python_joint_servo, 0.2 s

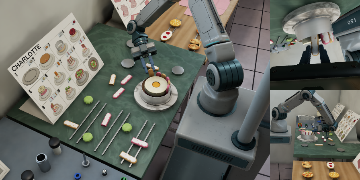R joints 51 52 35 106 7 87 -135, 379 -49 99, -61 69 -39, -79 -58 20, 22. Torso joints 539. Base. Camera 40 898 1065, 27 -62 -74, -92 -39 -1
arm.servo_j([0.882, 0.909, 0.614, 1.851, 0.124, 1.518, -2.349])
arm.gripper.move(0.022)
torso.move(0.539)
base.move(0.000, 0.000, 0.000)

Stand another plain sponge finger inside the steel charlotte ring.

arm.servo_j([0.879, 0.935, 0.601, 1.853, 0.111, 1.483, -2.353])
arm.gripper.move(0.021)
